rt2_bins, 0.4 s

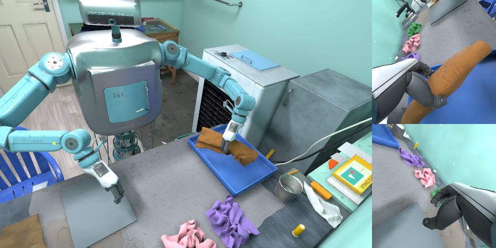R 488 -197 132, 8 3 -100, 94 34 9, 45, tips 15 17 124, 21 76 125, 4 77 125. L 475 349 115, -12 21 -97, -49 84 24, 58, tips 15 -10 124, 21 -83 125, 4 -82 125. Base. Camera 945 -253 814, -62 46 -64, 53 84 9

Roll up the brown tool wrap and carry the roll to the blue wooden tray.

0 128 128 128 128 128 128 136 128 128 128 128 128 128 128 128 128 128 166 127 135 132 85 139 128 128 128 128 128 128 128 128 128 128 128 128
